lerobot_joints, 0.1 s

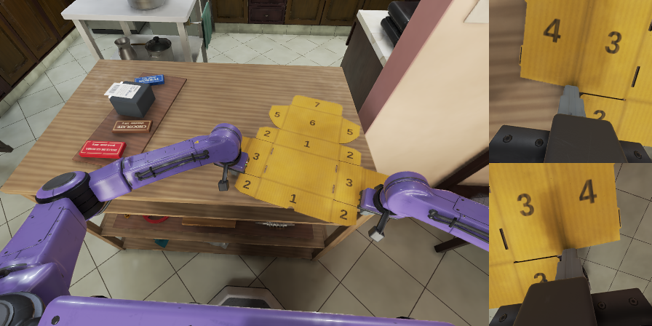R joints 74 86 82 130 -100 -78 91, 403 -334 834, 25 -7 -97, -28 -96 0, 0. L joints 60 30 104 99 -97 -99 80, 518 58 835, 25 -7 -96, -28 -96 0, 0. Torso joints 747. Base. Head 3 55. Camera 120 4 1452, 57 3 -82, 6 -100 0
{"right_j1.pos": 73.9, "right_j2.pos": 85.8, "right_j3.pos": 81.6, "right_j4.pos": 130.3, "right_j5.pos": -99.8, "right_j6.pos": -78.1, "right_j7.pos": 90.6, "right_grip.pos": 0, "left_j1.pos": 59.7, "left_j2.pos": 30.0, "left_j3.pos": 104.3, "left_j4.pos": 99.2, "left_j5.pos": -97.1, "left_j6.pos": -99.2, "left_j7.pos": 80.2, "left_grip.pos": 0, "t1.pos": 747.4, "forward.pos": 0.0, "left.pos": 0.0, "turn_left.pos": 0.0, "pan.pos": 3.4, "tilt.pos": 55.3}

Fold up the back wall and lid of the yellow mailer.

{"right_j1.pos": 74.1, "right_j2.pos": 85.3, "right_j3.pos": 81.7, "right_j4.pos": 130.1, "right_j5.pos": -99.5, "right_j6.pos": -78.4, "right_j7.pos": 91.0, "right_grip.pos": 0, "left_j1.pos": 59.8, "left_j2.pos": 29.5, "left_j3.pos": 104.2, "left_j4.pos": 98.8, "left_j5.pos": -96.9, "left_j6.pos": -99.2, "left_j7.pos": 80.4, "left_grip.pos": 0, "t1.pos": 746.9, "forward.pos": 0.0, "left.pos": 0.0, "turn_left.pos": 0.0, "pan.pos": 3.3, "tilt.pos": 55.2}
